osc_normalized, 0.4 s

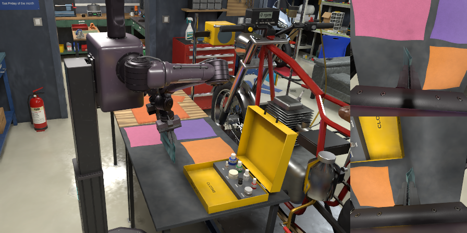R 290 -29 160, 21 -2 -98, -97 11 -21, 3. L 310 175 161, 20 -2 -98, 97 -11 20, 2. Base. Camera -233 -1225 897, 37 83 -42, 92 -40 2

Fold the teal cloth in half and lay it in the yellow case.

[0.010, -0.002, 0.013, 0.000, 0.000, 0.000, 0.90, 0.009, -0.001, 0.013, 0.000, 0.000, 0.000, 1.00, 0.000, 0.000, 0.000]
